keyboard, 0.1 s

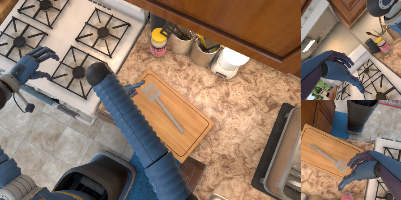R -62 824 226, 73 61 31, -50 79 -36, 60, tips 15 4 143, 23 79 142, 6 79 142, -11 79 138. L -389 719 273, 19 91 37, -42 41 -81, 70, tips 15 1 143, 23 -84 142, 6 -84 142, -10 -85 137. Camera 1049, -1 98 20, 100 1 0

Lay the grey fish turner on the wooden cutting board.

esc
